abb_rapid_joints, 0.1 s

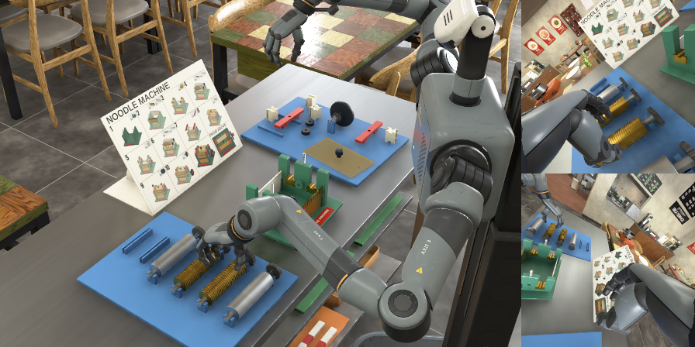R joints 136 122 -114 125 110 -69 -2, 468 -357 345, 0 -1 -100, 86 51 -1, 31, tips 17 23 123, 26 71 125, 6 71 125, -15 71 121. L joints 25 62 -30 119 55 -63 20, 566 203 100, -1 0 -100, -87 49 1, 50, tips 17 -13 123, 27 -80 124, 6 -80 124, -16 -80 121. Torso joints 640. Base. Camera 376 1322 1172, 8 -80 -59, -100 -10 0
T_ROB_R: MoveAbsJ [135.6,122.4,-113.7,125.2,110.3,-69.1,-2.2], vmax, fine, tool0;
T_ROB_R: g_MoveTo 31.1;
T_ROB_R: Set_thumb [16.8,23.0,123.5];
T_ROB_R: Set_index [25.7,70.7,125.2];
T_ROB_R: Set_middle [5.6,70.7,124.8];
T_ROB_R: Set_ring [-14.7,70.7,121.0];
T_ROB_L: MoveAbsJ [25.0,61.8,-30.4,119.4,55.1,-63.4,20.4], vmax, fine, tool0;
T_ROB_L: g_MoveTo 49.8;
T_ROB_L: Set_thumb [16.8,-13.4,123.4];
T_ROB_L: Set_index [26.5,-79.6,124.2];
T_ROB_L: Set_middle [5.6,-79.8,124.3];
T_ROB_L: Set_ring [-15.5,-79.8,120.8];
Set_torso [640.0];
Set_base [0.0,0.0,0.0];

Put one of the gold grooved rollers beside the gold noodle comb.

T_ROB_R: MoveAbsJ [135.5,122.3,-113.7,125.2,110.3,-69.1,-2.1], vmax, fine, tool0;
T_ROB_R: g_MoveTo 31.3;
T_ROB_R: Set_thumb [16.7,23.1,123.5];
T_ROB_R: Set_index [26.0,69.8,125.2];
T_ROB_R: Set_middle [5.6,70.1,124.7];
T_ROB_R: Set_ring [-14.9,71.5,121.4];
T_ROB_L: MoveAbsJ [24.5,61.1,-31.2,118.5,54.0,-62.3,20.0], vmax, fine, tool0;
T_ROB_L: g_MoveTo 49.7;
T_ROB_L: Set_thumb [16.9,-13.2,123.4];
T_ROB_L: Set_index [26.6,-79.1,124.2];
T_ROB_L: Set_middle [5.6,-79.3,124.3];
T_ROB_L: Set_ring [-15.7,-79.4,120.8];
